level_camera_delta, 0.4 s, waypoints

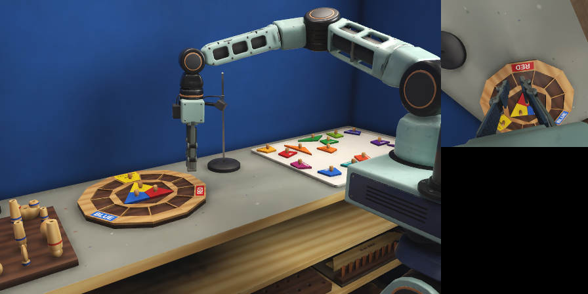R -89 355 999, -4 100 0, 17 0 -99, 29. Base. Camera 448, 0 30 95, 100 2 0

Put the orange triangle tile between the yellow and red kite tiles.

R634500568499528498500 B500500500
